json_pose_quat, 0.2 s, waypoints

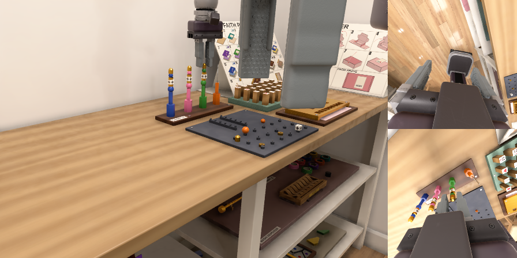R 382 -584 146, -1 0 -100, -96 -29 1, 22. L 470 197 254, 0 0 -100, 0 -100 0, 94. Base. Camera 576 457 303, -15 -93 -33, -99 15 3
{"right": {"position": [0.382, -0.584, 0.146], "rotation": [0.001, 0.802, -0.597, -0.003], "gripper": 0.022}, "left": {"position": [0.470, 0.197, 0.254], "rotation": [0.000, -1.000, 0.000, 0.001], "gripper": 0.094}, "base": [0.000, 0.000, 0.000]}

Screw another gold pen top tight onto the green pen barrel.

{"right": {"rotation": [0.000, 0.921, -0.390, -0.003]}}
